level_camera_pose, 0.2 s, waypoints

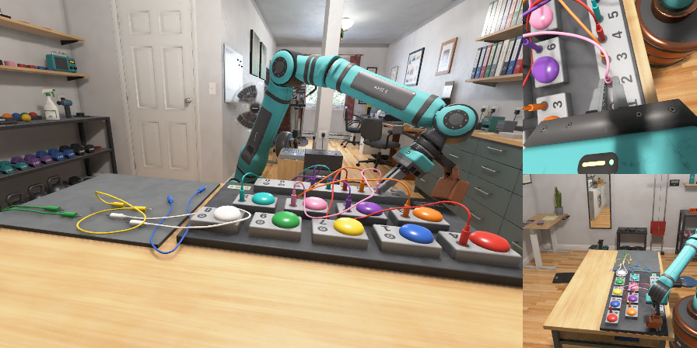R 342 223 655, -61 78 10, 16 0 99, 11. Base. Camera 289, 1 29 96, 100 -3 0
R586556414439578510516500599011 B500500500

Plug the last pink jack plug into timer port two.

R586555414438578511516499599026
